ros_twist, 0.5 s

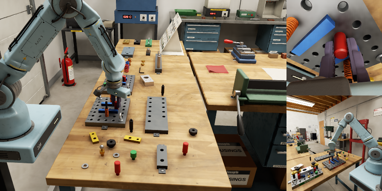R 445 202 39, 0 1 -100, 87 -50 -1, 18. Base. Camera 617 -812 600, -4 89 -45, 100 5 2

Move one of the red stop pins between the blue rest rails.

twist: {linear: {x: 0.000, y: 0.000, z: 0.002}, angular: {x: 0.00, y: 0.00, z: 0.00}}
gripper: {position: 0.028}
cmd_vel: {linear: {x: 0.000, y: 0.000}, angular: {z: 0.000}}
